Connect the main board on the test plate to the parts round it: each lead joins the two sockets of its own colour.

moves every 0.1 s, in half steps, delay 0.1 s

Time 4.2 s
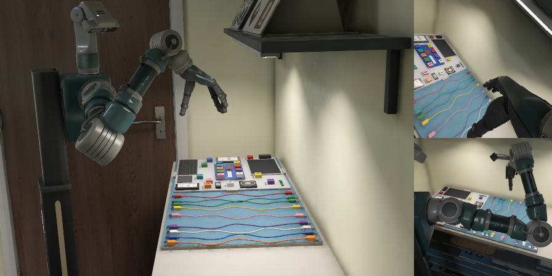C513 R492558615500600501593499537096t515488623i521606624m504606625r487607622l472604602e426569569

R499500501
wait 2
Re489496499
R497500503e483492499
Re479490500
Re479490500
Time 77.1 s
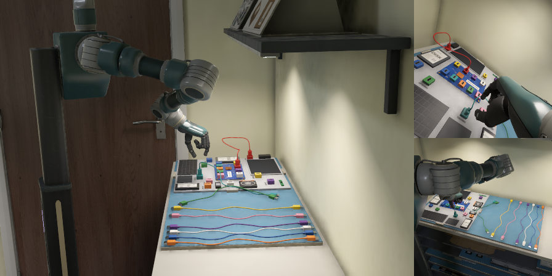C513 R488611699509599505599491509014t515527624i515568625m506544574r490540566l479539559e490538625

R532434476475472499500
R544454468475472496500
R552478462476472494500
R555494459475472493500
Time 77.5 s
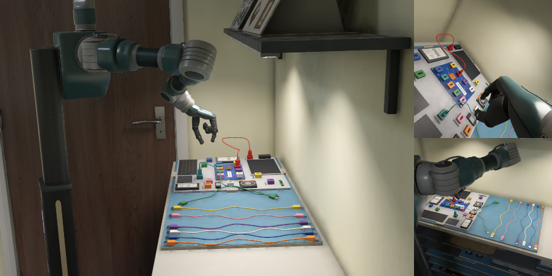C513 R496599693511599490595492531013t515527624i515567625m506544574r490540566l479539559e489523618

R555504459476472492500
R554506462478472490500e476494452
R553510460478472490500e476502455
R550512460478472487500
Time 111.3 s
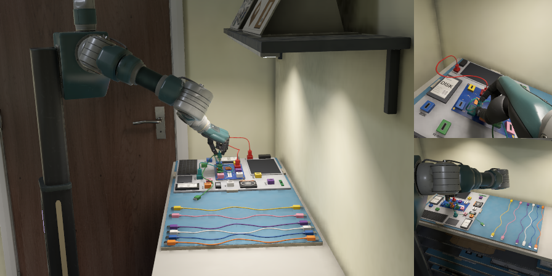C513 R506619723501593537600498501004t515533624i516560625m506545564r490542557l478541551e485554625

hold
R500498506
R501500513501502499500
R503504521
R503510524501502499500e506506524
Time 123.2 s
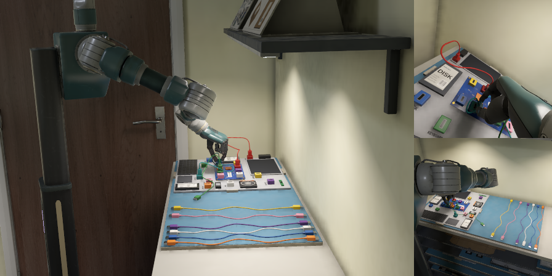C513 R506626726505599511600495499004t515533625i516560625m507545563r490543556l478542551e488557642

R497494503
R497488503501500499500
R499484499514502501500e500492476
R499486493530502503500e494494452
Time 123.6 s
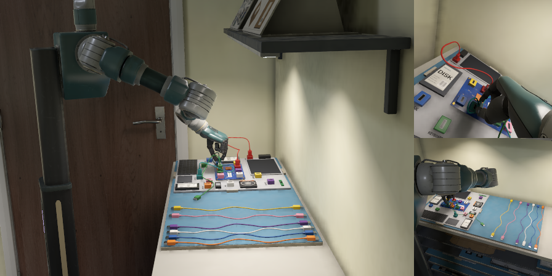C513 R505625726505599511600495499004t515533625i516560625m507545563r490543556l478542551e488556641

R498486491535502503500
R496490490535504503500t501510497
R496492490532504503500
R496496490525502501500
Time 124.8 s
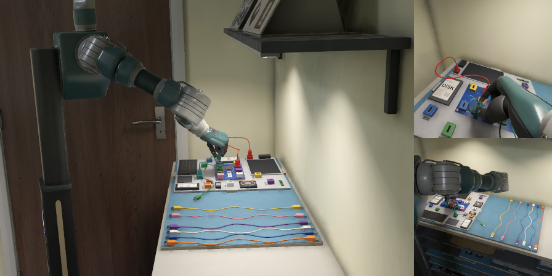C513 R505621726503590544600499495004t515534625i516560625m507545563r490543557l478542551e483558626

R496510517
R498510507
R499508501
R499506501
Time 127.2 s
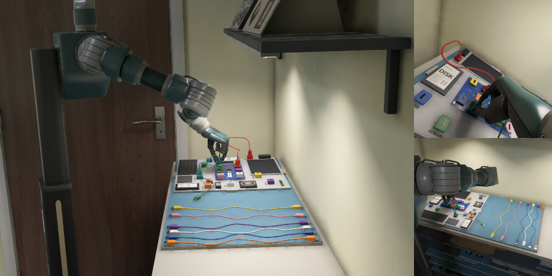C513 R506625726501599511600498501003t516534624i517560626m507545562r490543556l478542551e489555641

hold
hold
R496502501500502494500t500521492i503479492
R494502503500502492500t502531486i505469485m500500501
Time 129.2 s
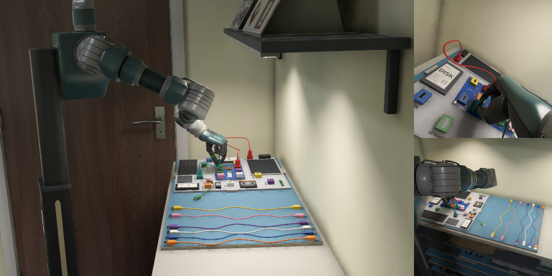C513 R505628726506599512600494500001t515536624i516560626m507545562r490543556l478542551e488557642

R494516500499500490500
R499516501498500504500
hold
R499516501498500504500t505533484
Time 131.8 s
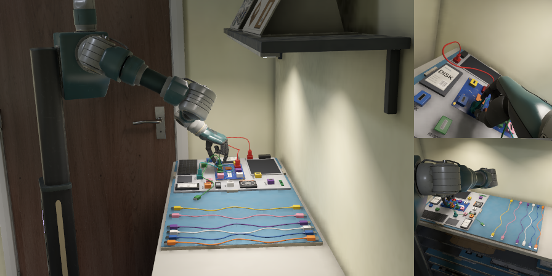C513 R506627726508599512600492500013t515527624i515568626m506543569r490542561l478540557e488557642

Rr500500502l500500502
R499498501m500500502r500500502
R499492501m500500502
R497474500r500499501e507482499
R497452500499502499500r500499501e511472498
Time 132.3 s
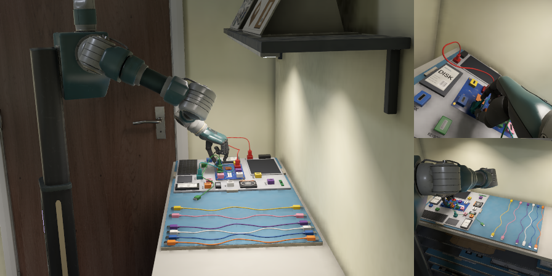C513 R506627726508599512600492500013t515527624i515567625m506543573r490542564l478539559e488557642

R497424500493506501500e517464507
R495406497486510502500r500499501e519458515
R495394491481514503500e520452520
R491396481480516505500e517452519
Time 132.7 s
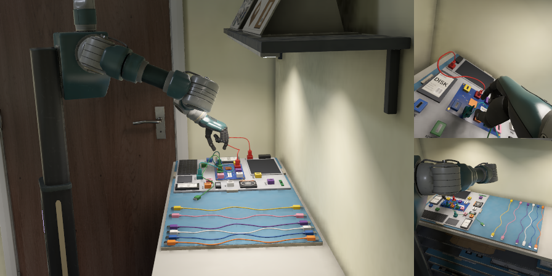C513 R505612725508599507600492496013t515527624i515567625m507543574r490541566l478539559e491550643

R485410462478516506500e514456506
R481430439477518504500e513450491
R476460419476518506500e512438481
R474484408477520507500e511426474
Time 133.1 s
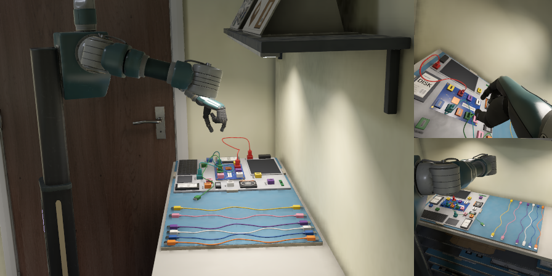C513 R503594717505600491599494486013t515527624i515567625m507543574r490540566l478539559e494540644

R473498401475520509500e507426472
R473500401475520509500e503430473
R473500401477520510500e500430473
R473502401477520510500
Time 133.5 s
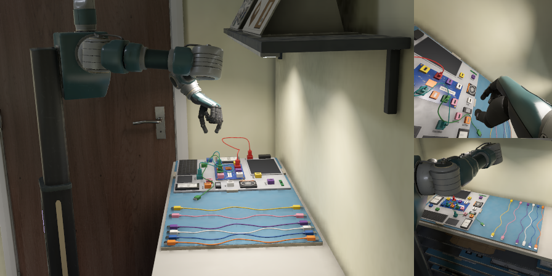C513 R497592697497597475596496474013t515527624i515567625m507543574r490540566l478539559e496525639

R471502399477520513500
R473502398477520513500
R474502399480518510500
R474506402482516510500
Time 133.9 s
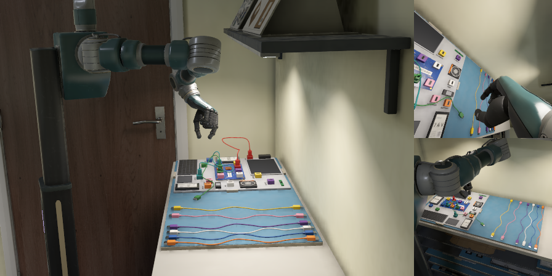C513 R492592675485591461592499461013t515527624i515567625m507543574r490540566l478539559e493521628

R475530412482514510500
R478558428485512511500
R484582450490508507500e510476520
R489594467
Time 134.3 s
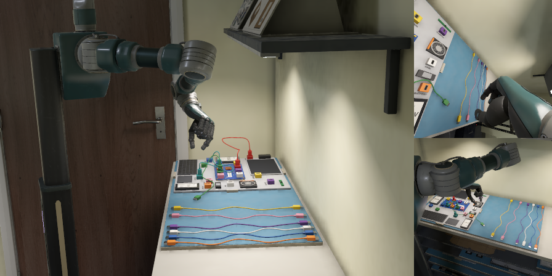C513 R487598656474585453588500452013t515527624i515567625m507543574r490540566l478539559e489524617

R495592483
R491592490
R495576494
R497562497
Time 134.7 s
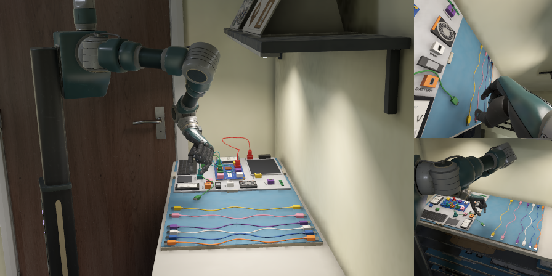C513 R485618651472583452587501450013t515527624i515567625m507543574r490540566l478539559e491527623

R499544501
R497530503e502514511
R496516501
hold
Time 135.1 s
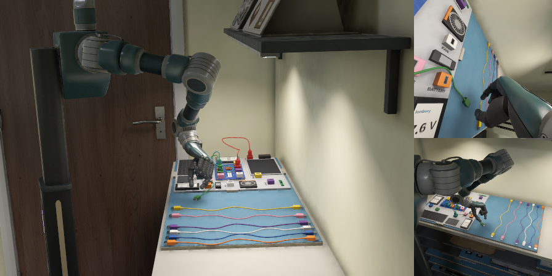C513 R485628651472583452587501450013t515527624i515567625m507543574r490540566l478539559e492534626

hold
hold
R501510510
R505522517501502499500
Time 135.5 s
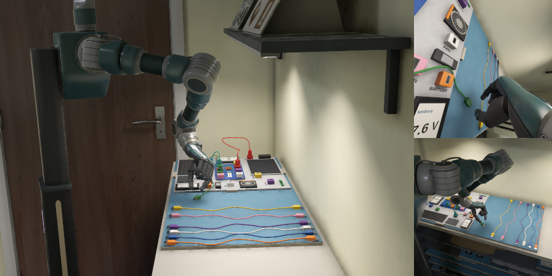C513 R485629651472583452587501450013t515527624i515567625m507543574r490540566l478539559e492534627

R506530519
R504530513
R500524506
R497516503
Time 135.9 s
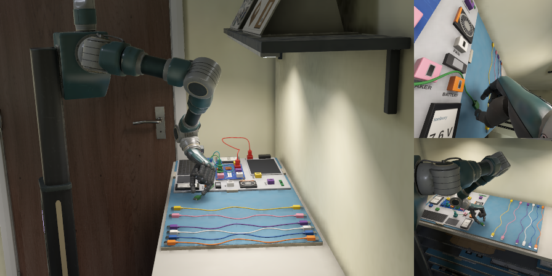C513 R486634654472584453586501449013t515527624i515567625m507543574r490540566l478539559e492538630

hold
hold
hold
Rt500504500i500496500
R499500501
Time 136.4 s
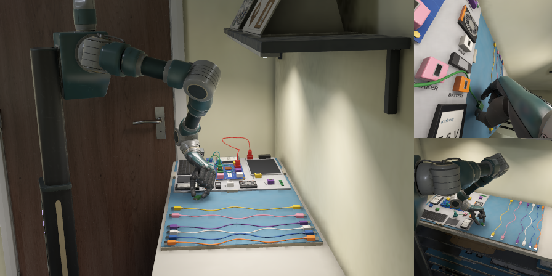C513 R486637654472584453586501449013t515527624i515567625m507543574r490540566l478539559e492539631

hold
Rt500503500i501496500
Rt500503500i501496500
Ri501496500
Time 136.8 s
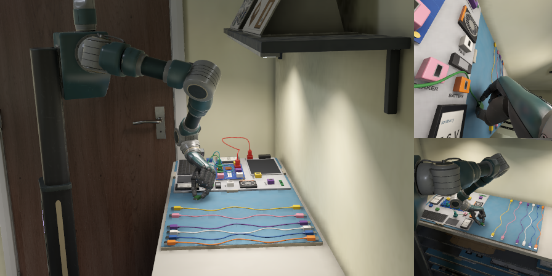C513 R486637654472584453586501449006t515532624i516562625m507543574r490540566l478539559e492539631

Rt500499500i499500500
Rt500504499i500496499m500500499r500500499
Rt501508497i501492497m500500497r500500497l501500498
Rt501511497i502489497
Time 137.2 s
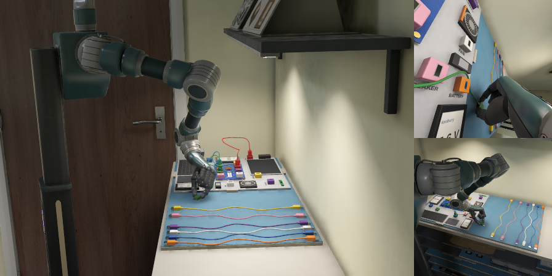C513 R486637654472584453586501449004t515532624i515561625m507543574r490540566l478539559e492539631

Rm500500497r500500497l501501497
Rm500500497r500500497
Rm500500497r500500497l500500498
Rm500500497r500500497l500500498
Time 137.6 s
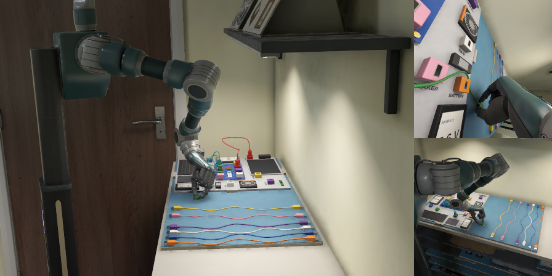C513 R486637654472584453586501449003t515533624i516560625m507543569r490540561l479540556e492539631

Rm500500497r500500497l500500498
hold
Rm500500497r500501497l500501498
R497486500t501514496i502486495m500500497l500501498
R499466501t501515495i502485494l500501498
R501438504t501516495i502484494m500501498r499501499l500501498e504460483
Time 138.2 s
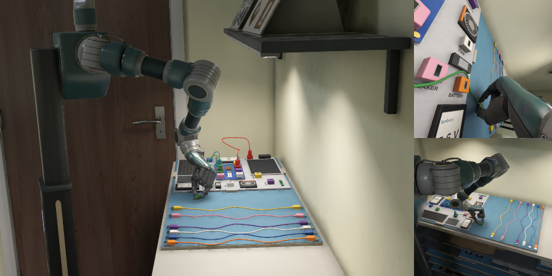C513 R486636654472584453586501449003t515533624i516559625m507543565r490541557l478541553e492539631

R505410509i503484494e505440482
R511394515
R519392524499502501500m500501499r500502499
R527400533503500500500
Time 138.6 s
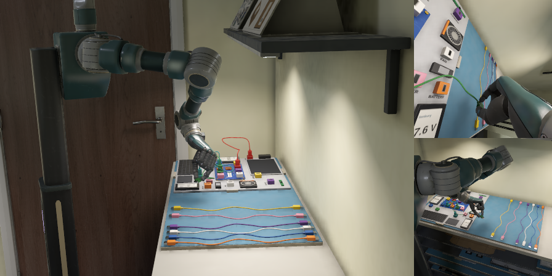C513 R488619655472584454586500450003t515534624i516559625m507544563r490542556l478542551e493528627

R536406543507496496500
R545418553515492492500e499444499
R550432565519488488500
R554448572525486486500
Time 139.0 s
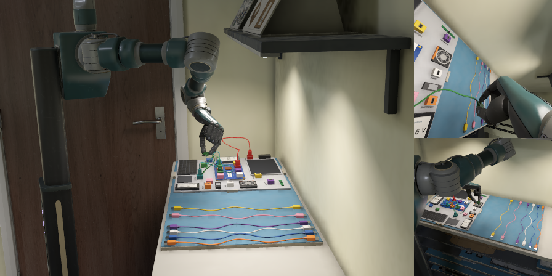C513 R496600664476587458588501452003t515534624i517559625m507545562r490543556l478542551e492517625

R555464579528484486500t503516495
R552480585530484486500
R543492590532484485500e506496522
R528498594533482486500
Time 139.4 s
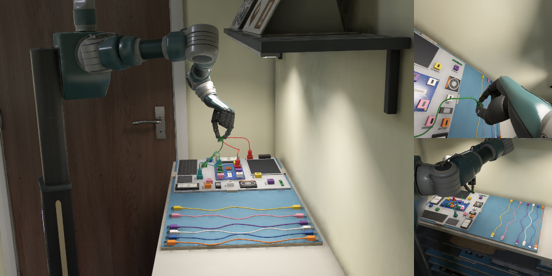C513 R508592680488596473592501462003t515534624i517559625m507545562r490543556l478542551e493512628

R512498597533482486500
R495500596535484488500
R481500595535484491500e506518524
R464500592535482491500e506516524
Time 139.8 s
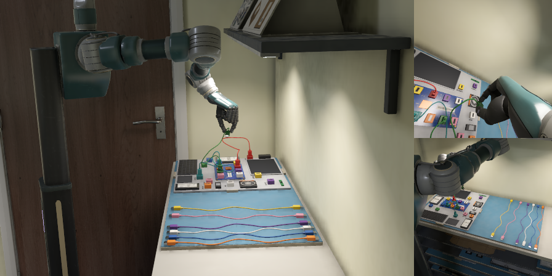C513 R513592698499600493596499472003t516534624i517559625m507545562r490543556l478542551e494514633

R451500589535482491500e506520527
R439504587534482493500
R433510584536482495500
R435528574534484496500e503548527
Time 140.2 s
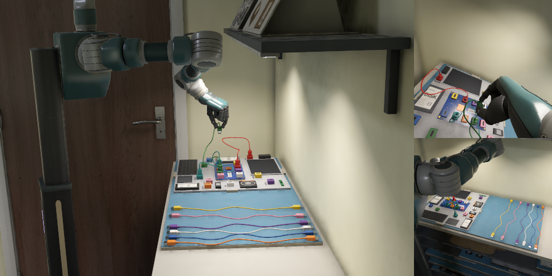C513 R504592721505598520599498485003t516534624i517559625m507545562r490543556l478542551e496518639

R441556561531486496500e500560527
R455578543527488497500e495572515
R470590527521490500500e490576504
R482586513513492499500e489566502
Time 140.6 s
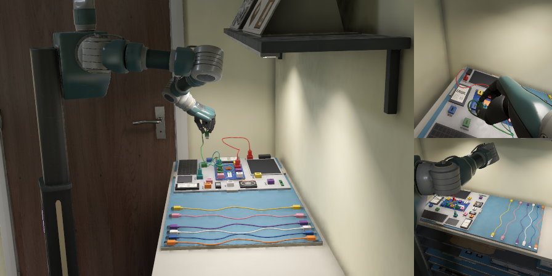C513 R493602735504591542600498495003t516534624i517559625m507545562r490543556l478542551e496530645

R490574507507496499500e489556502
R493556504e486552496
R496540501e486544491
R497524500e490528492
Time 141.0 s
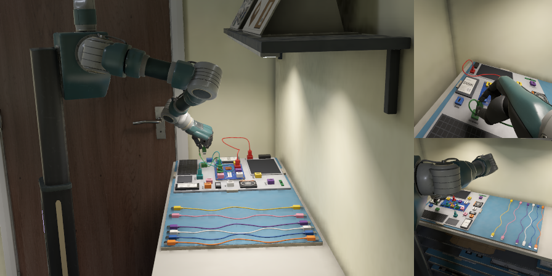C513 R491617737502588548600498498003t516534624i517559625m507545562r490543556l478542551e493543646

Re496512496
hold
hold
hold
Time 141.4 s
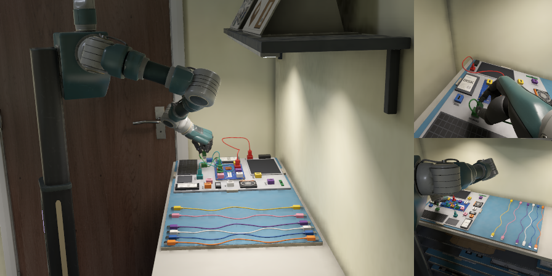C513 R491620737503588548600498498003t516534624i517559625m507545562r490543556l478542551e492547645

R498502507
R496506514499500501500
R495510518499502501500
R495512518499502501500
R494516514499502501500
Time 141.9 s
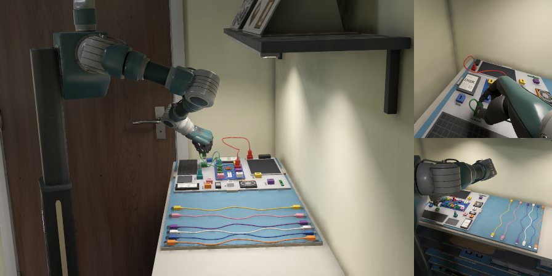C513 R491622739502588547600499497003t516534624i517559625m507545562r490543556l478542551e492548647

R495516510
R497512505
R498508504499500501500
R499506501
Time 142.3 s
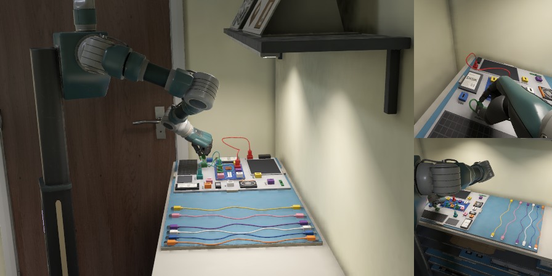C513 R490625741502588547600500497003t516534624i517559625m507545562r490543556l478542551e491550650

R499504501
R497504500
R494504500
hold
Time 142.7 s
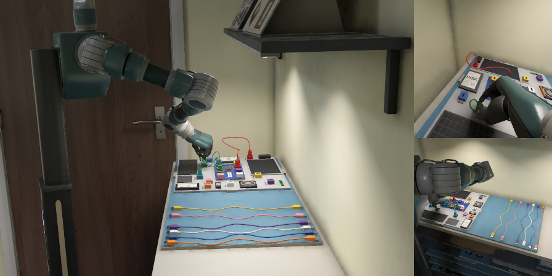C513 R490626741501589546600500497003t516534624i517559625m507545562r490543556l478542551e491551650

R497502500499500499500
R499500499489500499500e505488517
R499500499480498499500
R497500497475498499500
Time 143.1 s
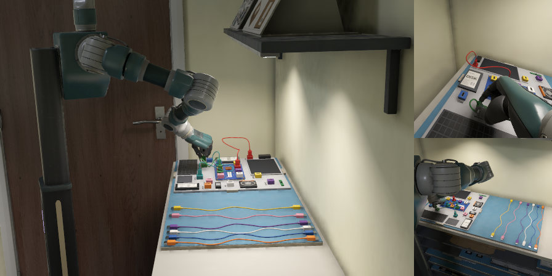C513 R490626741502590544600500497003t516534624i517559625m507545562r490543556l478542551e491550651

R497500494472498498500
R499500493472498498500
R499502493472498498500e502482536
R498502491473500500500
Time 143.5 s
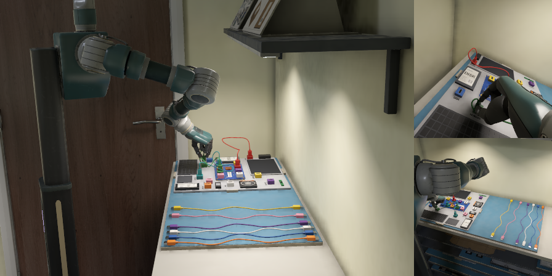C513 R490626740502596527600499499003t517534624i517559625m507545562r490543556l478542551e492547657

R499504493475500499500
R499504496483500499500
hold
hold
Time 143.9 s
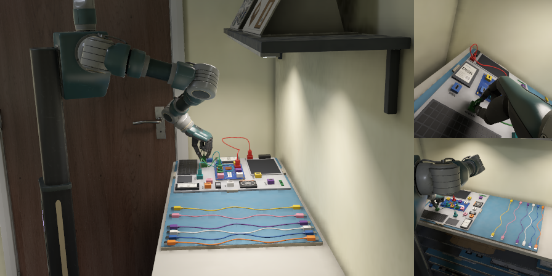C513 R490626738502599511600498500003t517534624i517559625m507545562r490543556l478542551e492544663

R497502500
R497502500500498500500
R499504501500492500500
R499506501499486499500
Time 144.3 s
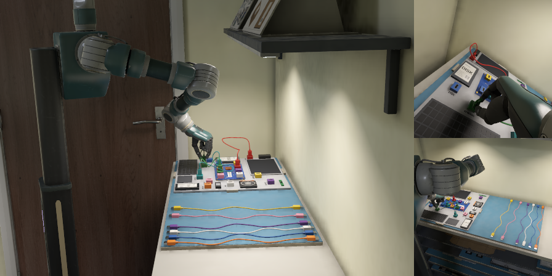C513 R490626737502599511600498500003t517534624i517559625m507545562r490543556l478542551e492544663

R497508500499490496500
R497510500500496494500
R494510500500500492500
R493510498499500493500
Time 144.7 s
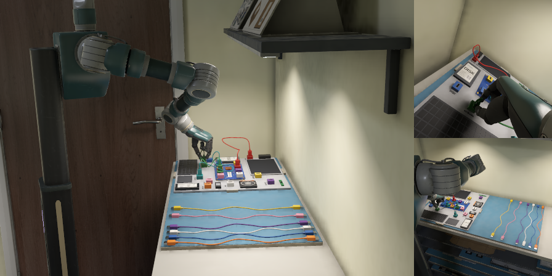C513 R490627737504599511600496506003t517534624i517559625m507545562r490543556l478542551e493544663

R497510500500500503500e500500503
R503510503499500511500
R501510501
R497508500500500500500
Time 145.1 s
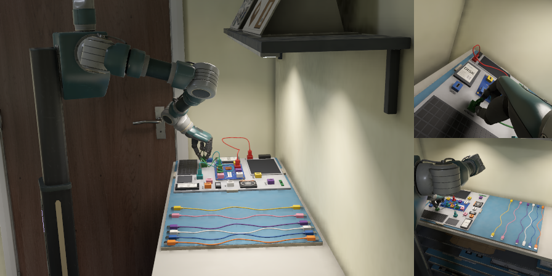C513 R490627737503599511600496506003t517534624i517559625m507545562r490543556l478542551e493543663

R494508500499500496500
hold
hold
hold
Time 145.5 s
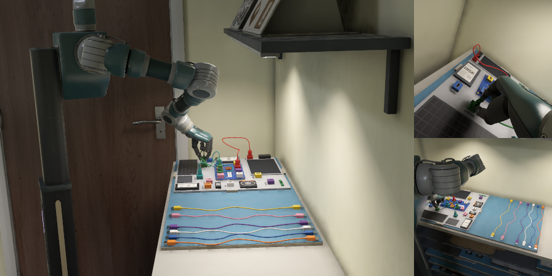C513 R490627737504599511600496506003t517534624i517559625m507545562r490543556l478542551e493544663

R497496500
R497486500
R500480497499498501500
R500478494497496503500
